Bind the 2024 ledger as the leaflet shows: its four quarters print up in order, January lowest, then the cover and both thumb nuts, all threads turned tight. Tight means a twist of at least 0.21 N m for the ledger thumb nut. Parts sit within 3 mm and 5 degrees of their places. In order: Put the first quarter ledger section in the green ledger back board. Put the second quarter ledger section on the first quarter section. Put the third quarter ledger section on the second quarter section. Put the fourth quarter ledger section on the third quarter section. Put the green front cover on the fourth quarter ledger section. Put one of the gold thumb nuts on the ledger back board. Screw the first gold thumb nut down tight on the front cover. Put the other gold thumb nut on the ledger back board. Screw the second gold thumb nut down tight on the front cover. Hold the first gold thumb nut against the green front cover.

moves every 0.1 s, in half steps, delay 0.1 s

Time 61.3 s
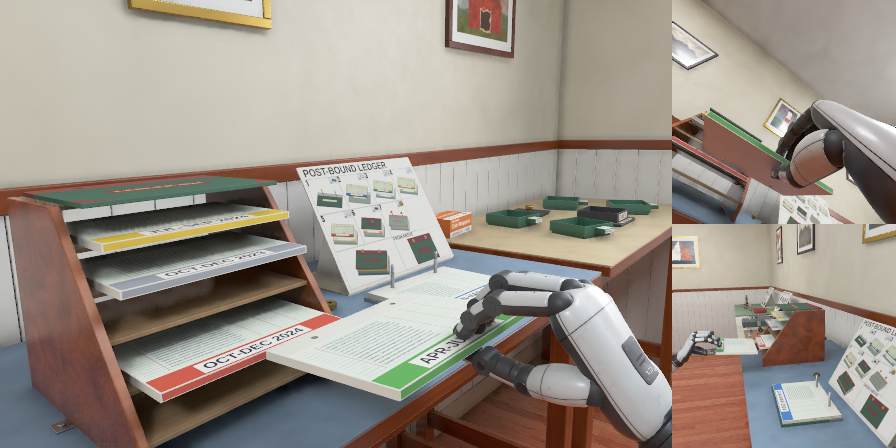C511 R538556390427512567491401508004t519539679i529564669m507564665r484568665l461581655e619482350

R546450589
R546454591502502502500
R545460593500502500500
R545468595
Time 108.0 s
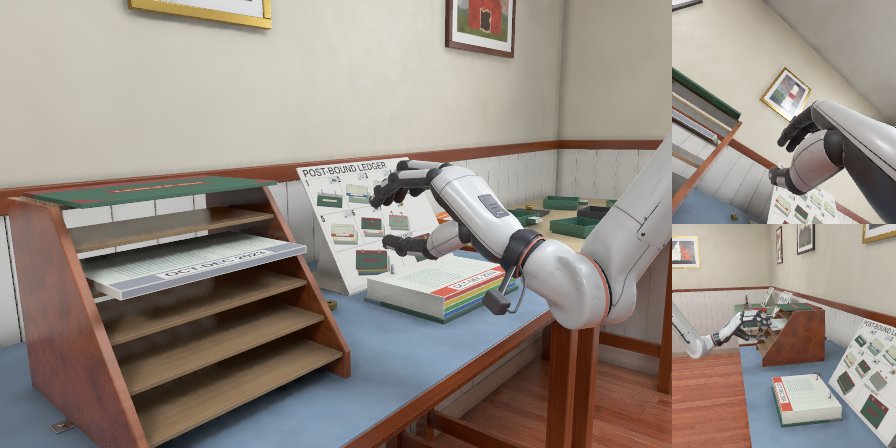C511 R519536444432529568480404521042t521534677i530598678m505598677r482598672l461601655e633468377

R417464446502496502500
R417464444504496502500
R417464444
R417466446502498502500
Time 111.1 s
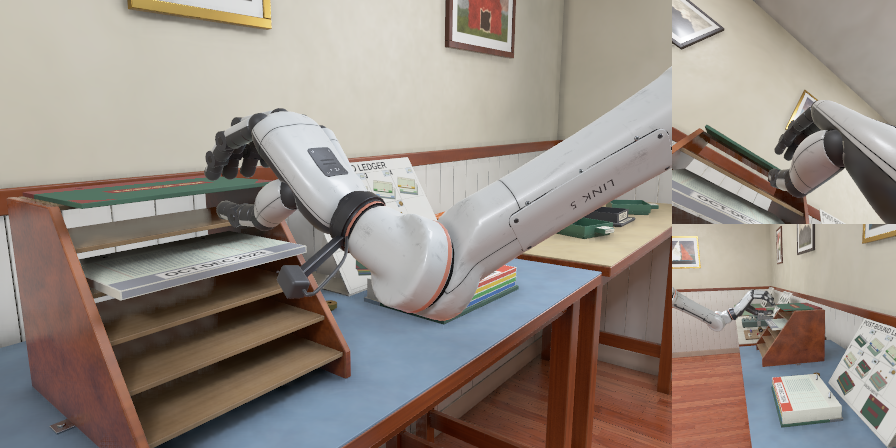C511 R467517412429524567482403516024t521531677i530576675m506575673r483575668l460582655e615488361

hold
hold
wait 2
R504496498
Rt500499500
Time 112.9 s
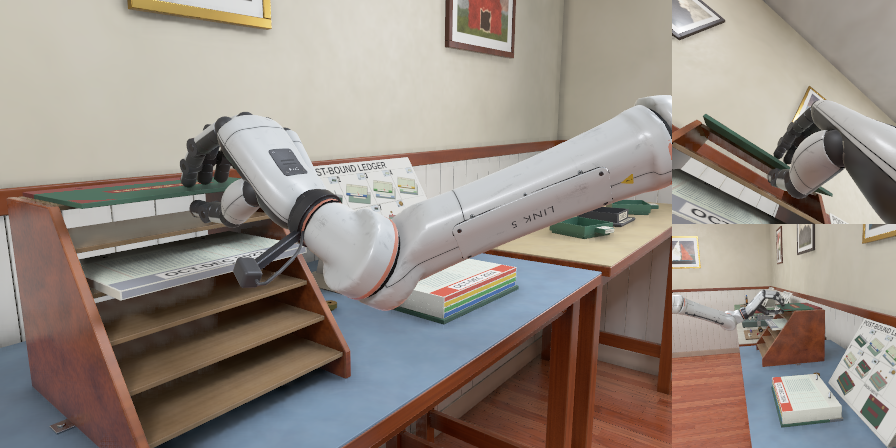C511 R455518422430524567482403516017t521530677i530567672m506569670r484568666l461581655e609503366

R504496500
hold
Rt499514500i499496497m501493494
Rt497508502
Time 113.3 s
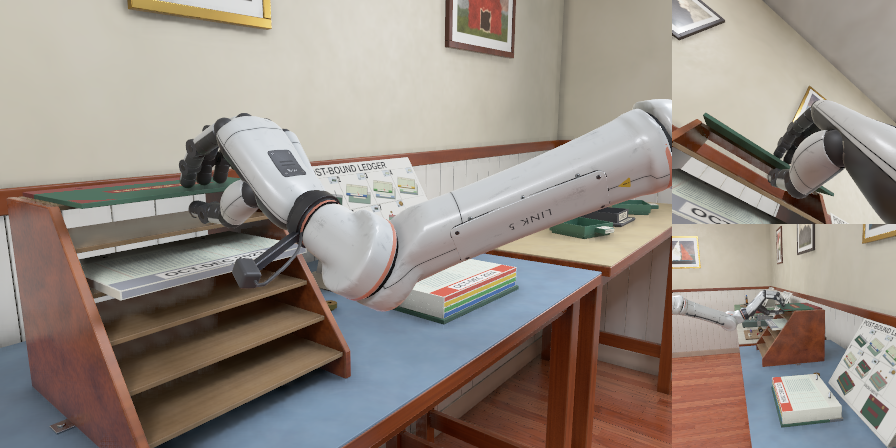C511 R455518422429524567482403516017t521530677i530567672m506568670r484568666l461581655e608504366

Rt497508502i499496497m500494495
Rt500512500i500495497m500496495
Rt502517498i500495496m500495495
Rt503520497i500494496m501493494
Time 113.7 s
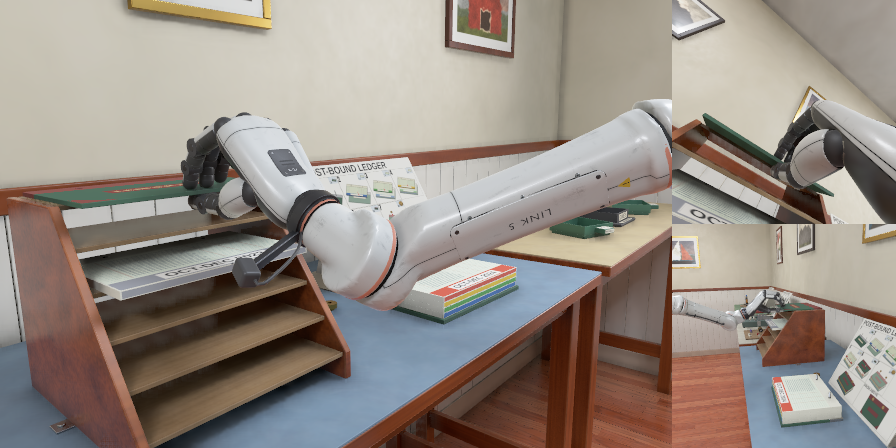C511 R455518422429524567482403516001t519541679i529563669m507563664r484568666l461581655e608504366

Rt504522495i499493495m501491492
Rt504526493
Rt505529492
Rt505530491
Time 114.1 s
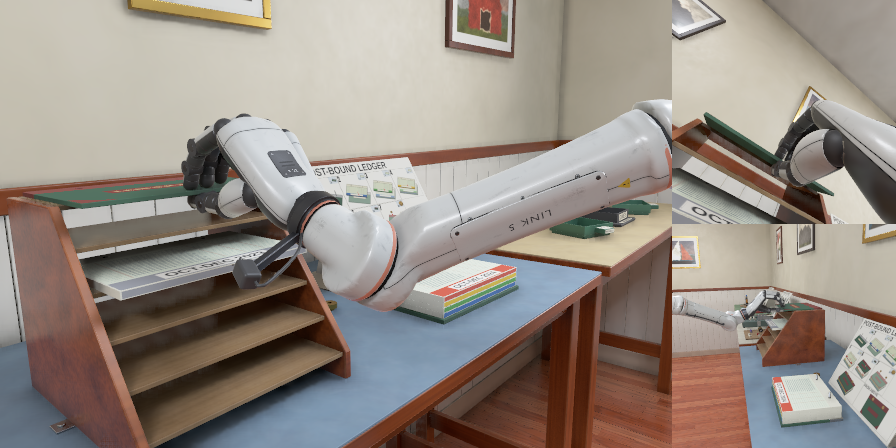C511 R455518422429524567482403516000t519544679i528564668m506565664r484568666l461581655e608504366

Rm501490492
hold
hold
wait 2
R504494498
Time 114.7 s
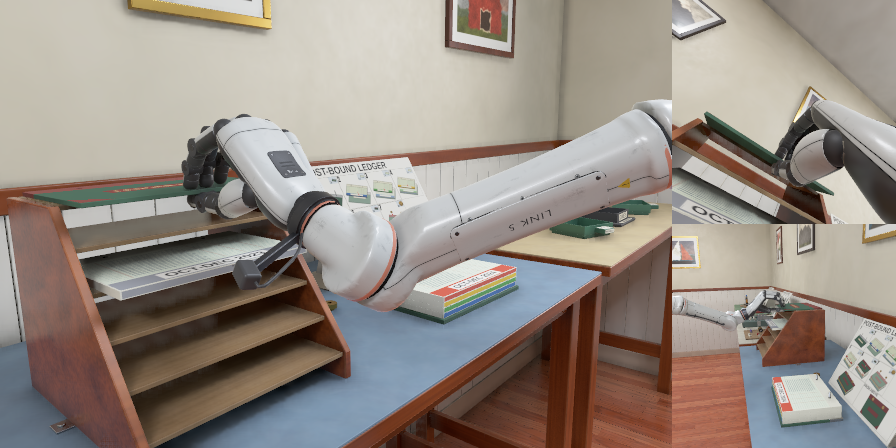C511 R455518422429524567482403516000t519544679i528564669m507565664r484568666l461581655e608504366

hold
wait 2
R520496484500500502500
R535496467502500504500
R545494454503500506500
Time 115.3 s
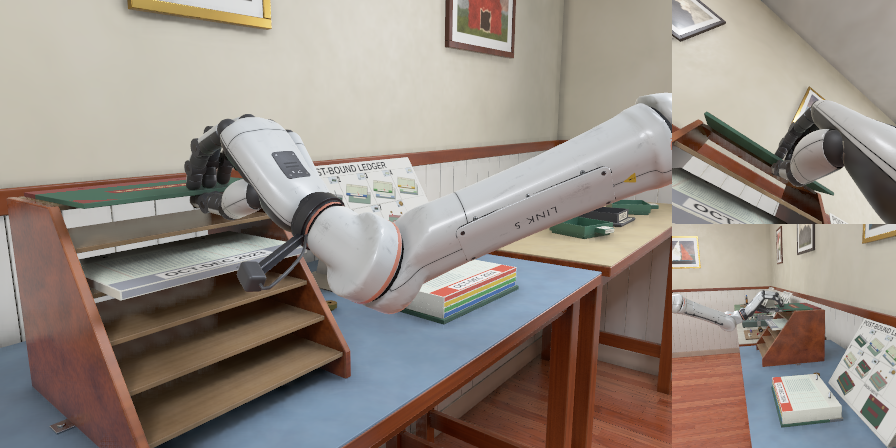C511 R458518420429523566483403516000t519544679i528564669m507565664r484568666l461581655e609502365

R551498447505502507500
R562498440507502509500
R571498432507502509500
R577496429507502509500
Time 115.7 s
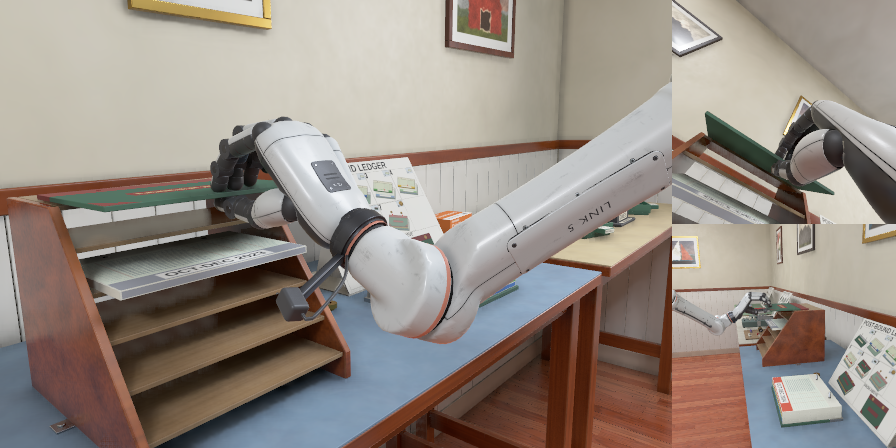C511 R469518408428516567488401511000t519544679i528565669m507565664r484568666l461581655e613491361

R577494429507502509500
R581494433507502509500
R588494442505502507500
R589492488
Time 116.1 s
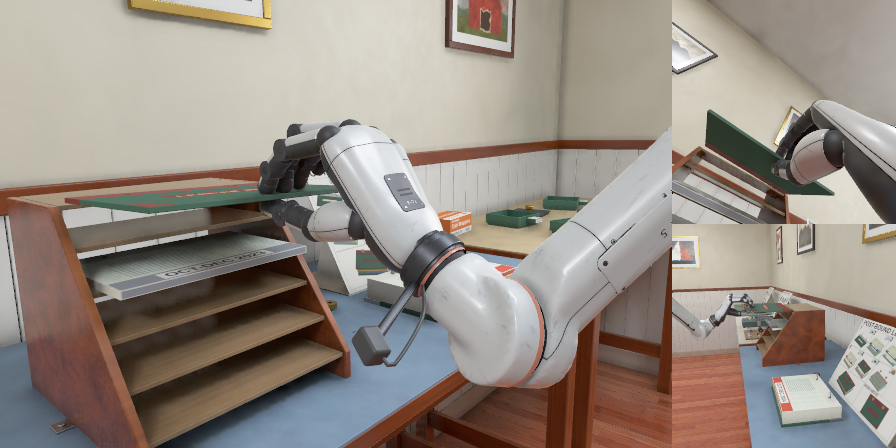C511 R487517393427509567493400506000t519544679i528565669m507565664r484568666l461581655e619481354

R587490538
R584492572500502500500
R581492580
R578492584500502500500
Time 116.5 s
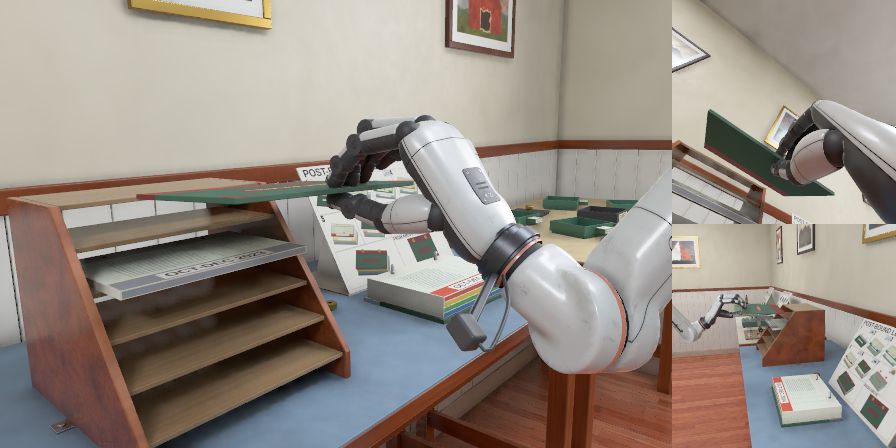C511 R505516401427509567493400506000t520544679i528565669m507565664r484568666l461581655e628470356

R578492584498504500500
R580492584498504500500
R579494582500502500500
R578500584500502500500
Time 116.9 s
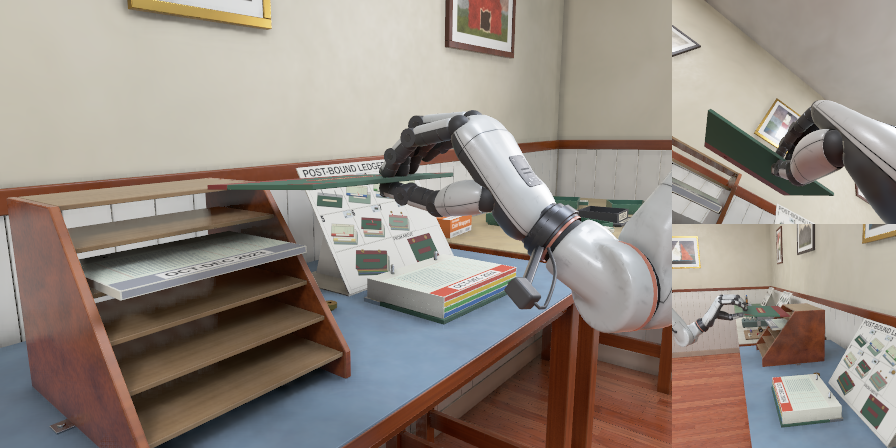C511 R522516418427512568492401508000t520544679i528565669m507565664r484568666l461581655e637461364

R578504584500502500500
R576512584
R573518581
R571526581502504502500
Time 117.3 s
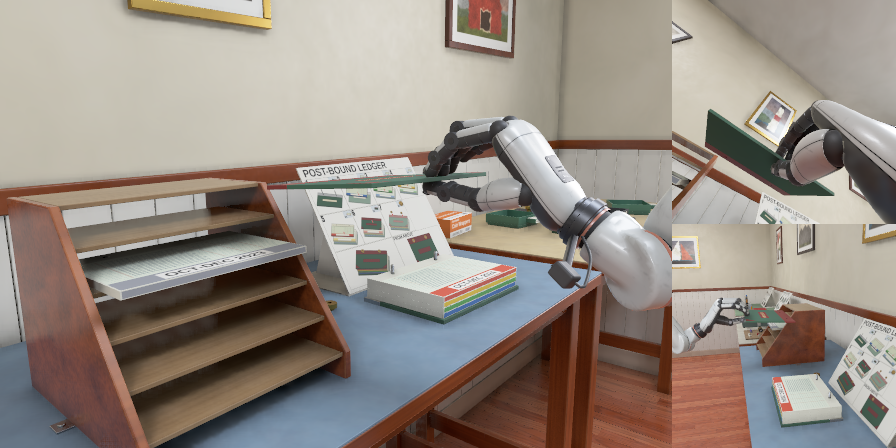C511 R538518436427513567490401508000t520544679i528565669m507565664r484568666l461581655e644457373

R571532581
R567538581504502502500
R565544580504502502500
R561550578504504504500
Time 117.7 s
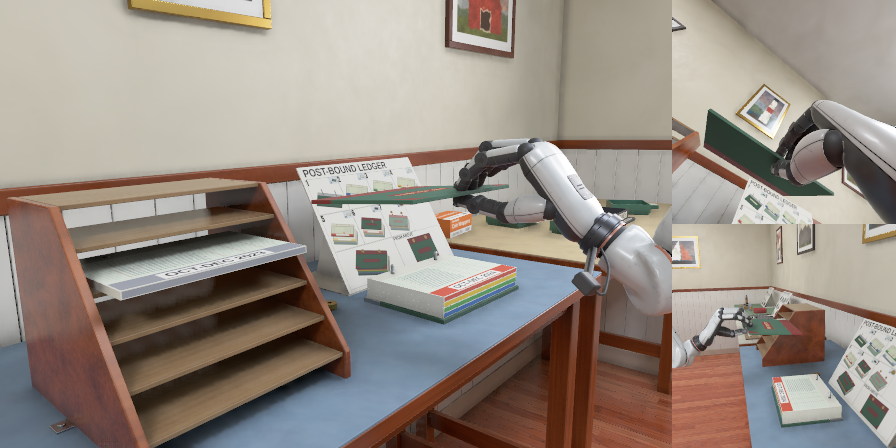C511 R553526453428512568491401507000t520544679i528565669m507565664r484568666l461581655e646460384

R559554574504504504500
R557558574506502505500
R557560576506502505500
R557560576
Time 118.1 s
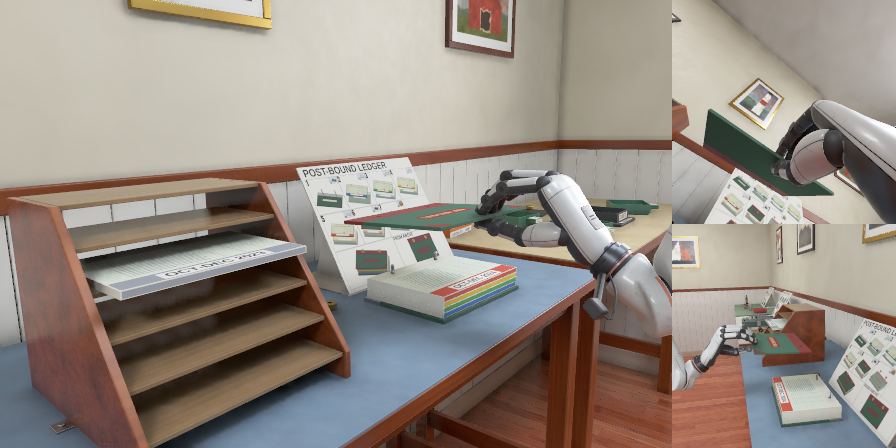C511 R567541472429508570493400504000t520544679i528566669m507565664r484568666l461581655e645472404

R557558574504504504500
R551556573506504505500
R541556574
R519548574504502502500
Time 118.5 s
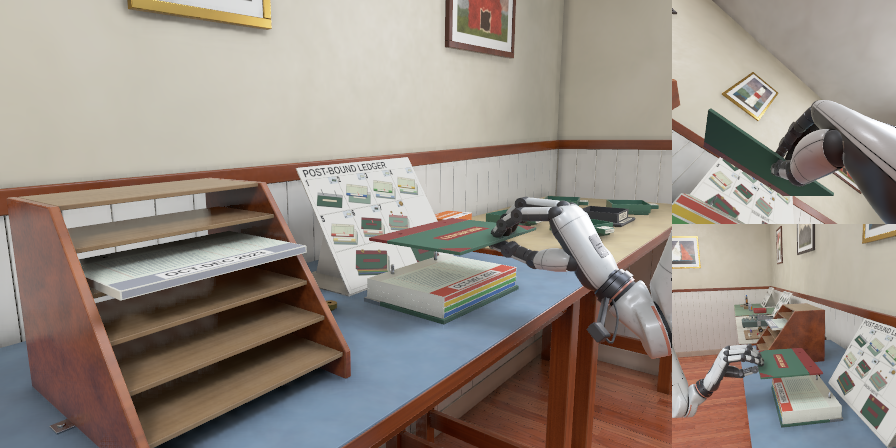C511 R576552486430505571495400502000t520544679i528565669m507565664r484568666l461581655e647483415

R496536568
R479522550
R475512536500502502500
R482502516
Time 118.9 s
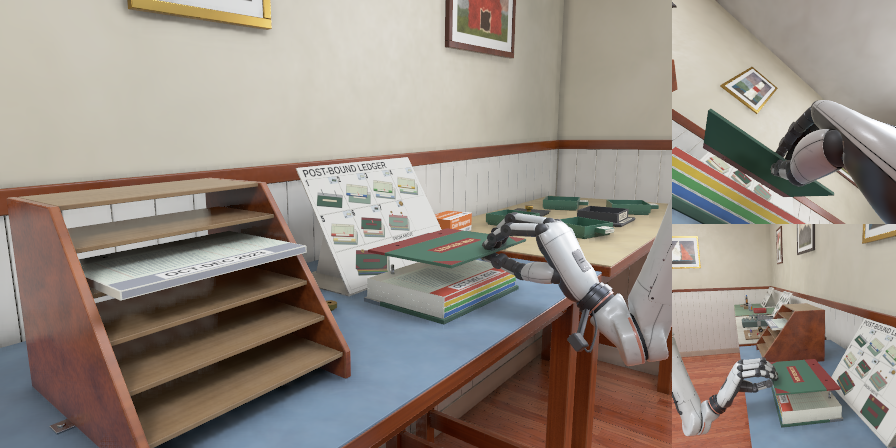C511 R575560500430503571496400500000t520544679i528566669m507565664r484568666l461581655e648495424

hold
hold
hold
hold
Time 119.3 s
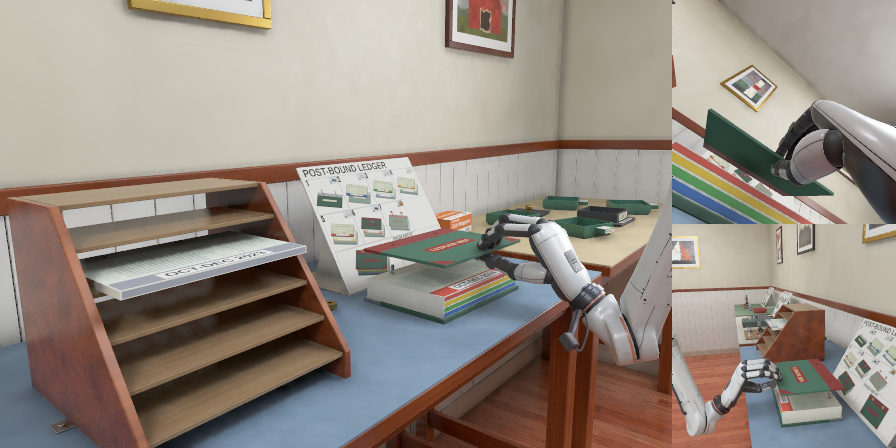C511 R573560501430503571496400501000t520544679i528566669m507565664r484568666l461581655e647497424

hold
R500498498
R498500498
hold
hold
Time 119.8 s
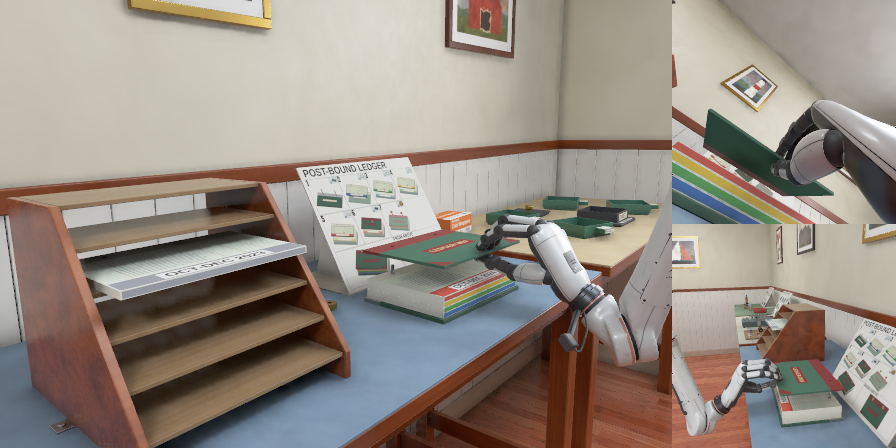C511 R573561501430504571496400501000t520544679i528566669m507565664r484568666l461581655e646497424

hold
R502508500498500498500
R502518500496500496500
R504520500496500496500
R502514500496500496500
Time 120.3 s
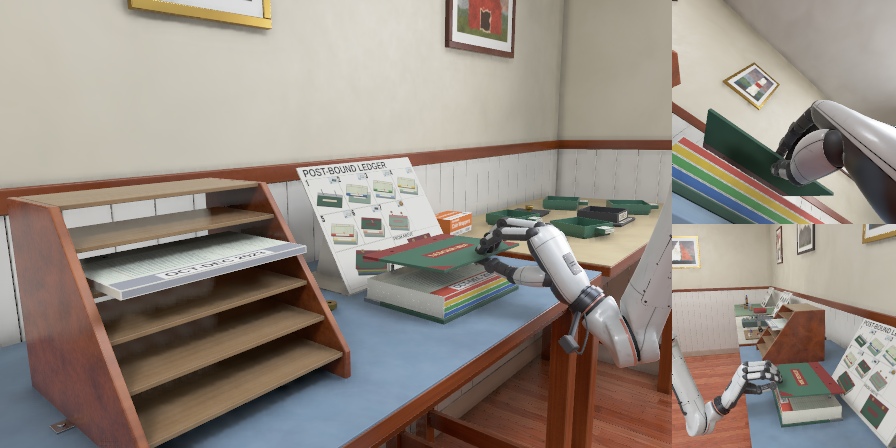C511 R573563501430506571494400502000t520544679i528566669m507565664r484568666l461581655e646498424

R502510500496502496500
R500504500496500498500
hold
R502498500500500500500
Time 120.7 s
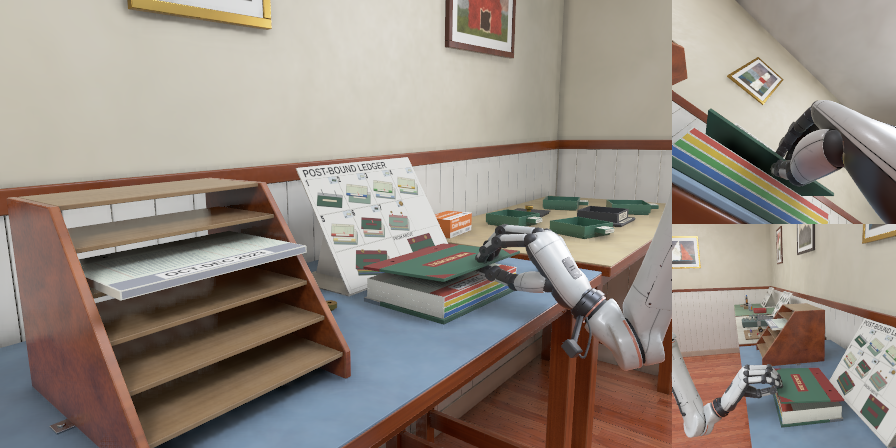C511 R573567502431511571490401506000t520544679i528565669m507565664r484568666l461581655e647497424

hold
hold
R502498496
hold
R502498496502502502500
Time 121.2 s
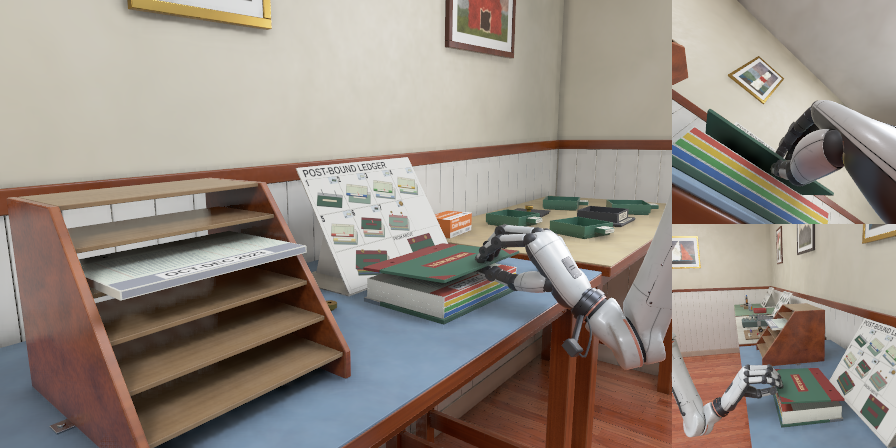C511 R573567502431512571489401506000t520544679i528565669m507565664r484568666l461581655e647497424

R500498496
hold
hold
hold
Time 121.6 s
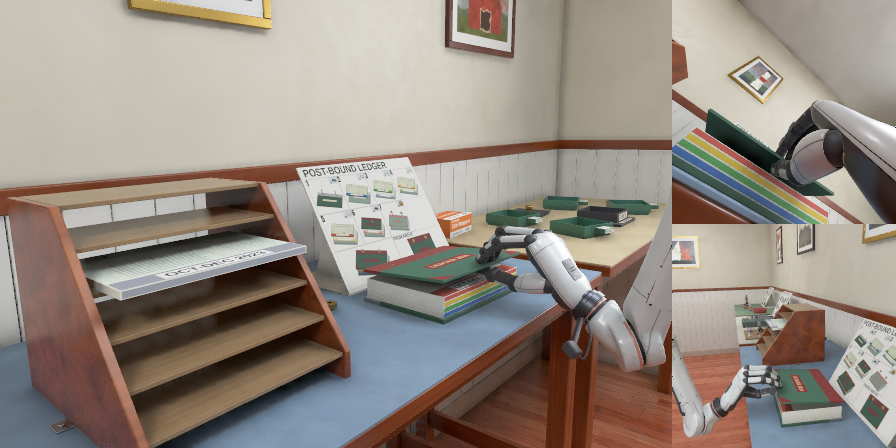C511 R573567501431511572490401506000t520544679i528566669m507565664r484568666l461581655e646497424

hold
hold
R504496500
hold
hold
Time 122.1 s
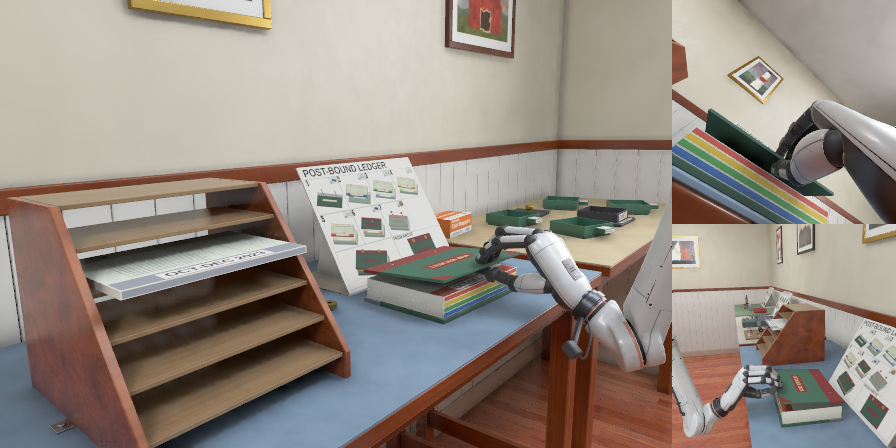C511 R573567501431511572490401506000t520544679i528566669m507565664r484568666l461581655e646497424

R502498498
hold
R502498498500500500500
R500496500498502498500
R500496502494502495500
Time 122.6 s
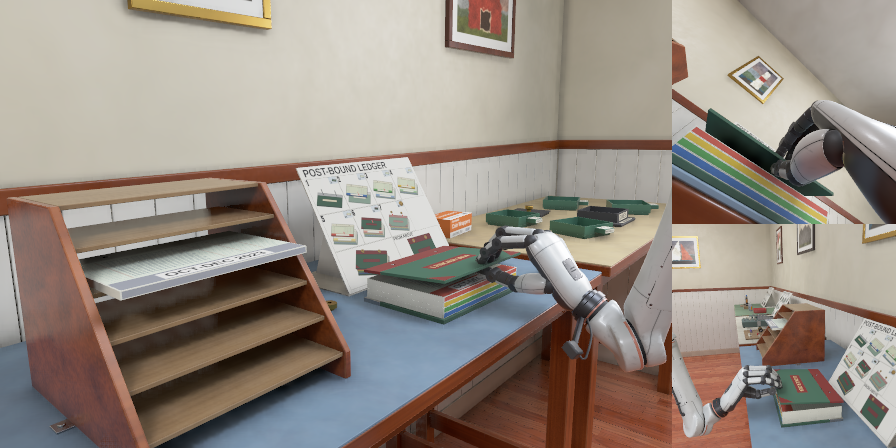C511 R573567501431512572489401506000t520544679i528565669m507565664r484568666l461581655e646497424

R498496504492500495500
R500494502494500495500
R502496500496500496500
hold
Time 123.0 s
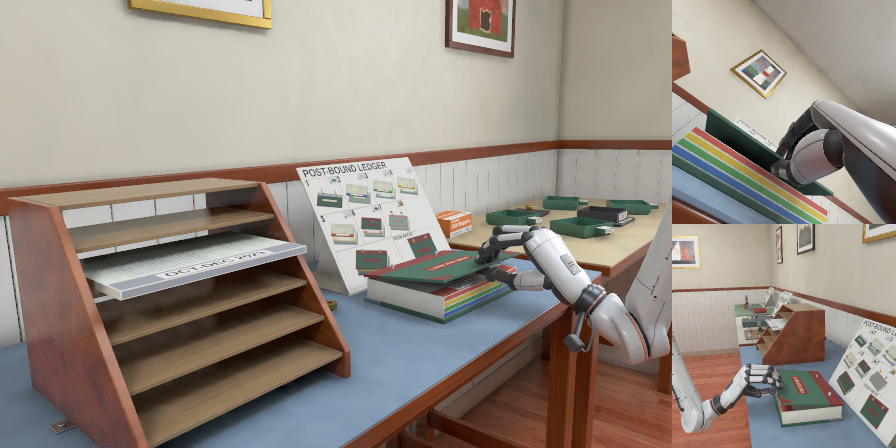C511 R573568502433519571485402512000t520544679i528565669m507565664r484568666l461581655e647493423

hold
hold
hold
R504496498
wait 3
R502496500
R502496502
hold
hold
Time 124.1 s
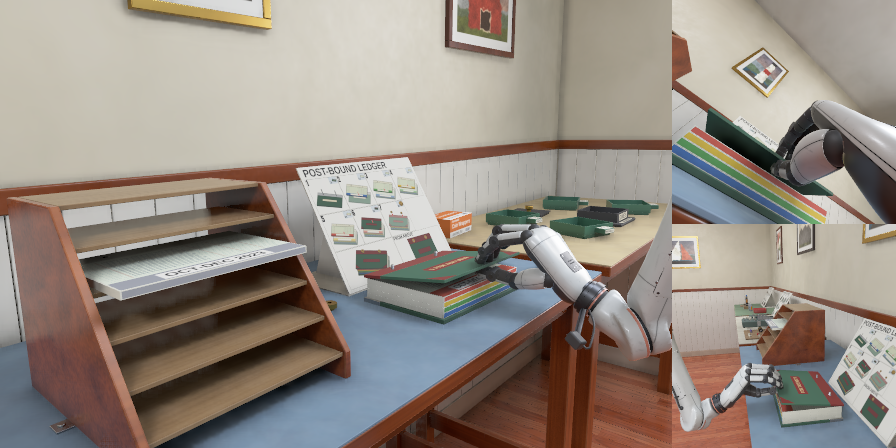C511 R573567502433520571484402512000t520544679i528565669m507565664r484568666l461581655e648492423

hold
R504498500
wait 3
R502496502
hold
hold
R504498502
hold
R506496501
hold
hold
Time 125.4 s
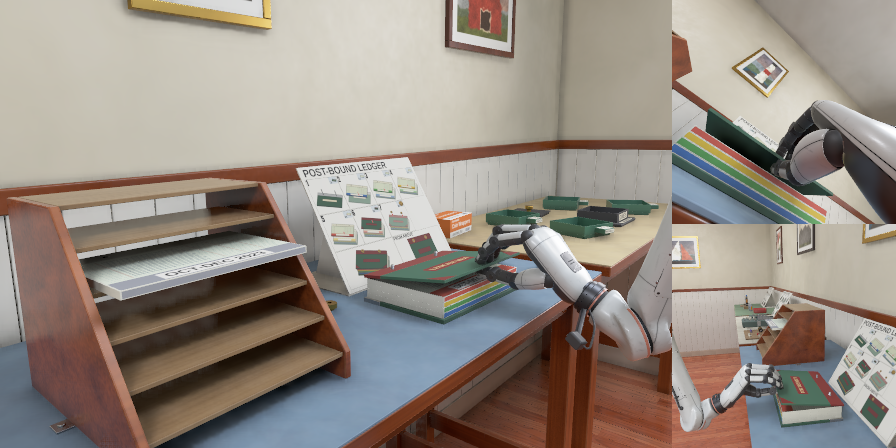C511 R573568502432520571484402512000t520544679i528565669m507565664r484568666l461581655e648492423

hold
R504496502
hold
hold
R506498503
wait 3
R504496500
R502496498
R500496496
R499496494
